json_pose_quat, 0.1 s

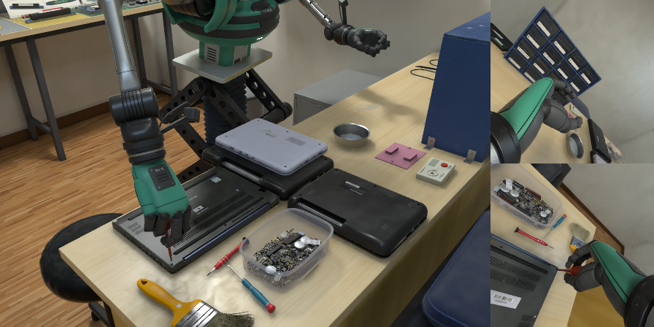R 322 -673 95, -24 -4 -97, 93 -30 -22, 10, tips 16 33 124, 24 58 125, 6 56 125, -10 44 56, -22 42 51. L 364 211 207, 37 -93 -2, -93 -36 -3, 42, tips 15 -18 124, 23 -75 126, 6 -75 125, -10 -40 66, -21 -39 60. Base. Camera 764 -1092 584, -47 72 -51, 84 54 -2
{"right": {"position": [0.322, -0.673, 0.095], "rotation": [0.056, -0.798, -0.591, 0.107], "gripper": 0.010, "thumb": [0.016, 0.033, 0.124], "index": [0.024, 0.058, 0.125], "middle": [0.006, 0.056, 0.125], "ring": [-0.010, 0.044, 0.056], "little": [-0.022, 0.042, 0.051]}, "left": {"position": [0.364, 0.211, 0.207], "rotation": [0.385, 0.584, -0.412, 0.584], "gripper": 0.042, "thumb": [0.015, -0.018, 0.124], "index": [0.023, -0.075, 0.126], "middle": [0.006, -0.075, 0.125], "ring": [-0.010, -0.040, 0.066], "little": [-0.021, -0.039, 0.060]}, "base": [0.000, 0.000, 0.000]}

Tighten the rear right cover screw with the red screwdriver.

{"right": {"position": [0.324, -0.672, 0.096], "rotation": [0.029, -0.661, -0.741, 0.112], "gripper": 0.001, "thumb": [0.018, 0.049, 0.118], "index": [0.022, 0.049, 0.121], "middle": [0.006, 0.051, 0.123], "little": [-0.021, 0.042, 0.050]}, "left": {"position": [0.363, 0.211, 0.207], "thumb": [0.015, -0.018, 0.125], "ring": [-0.010, -0.041, 0.066]}}
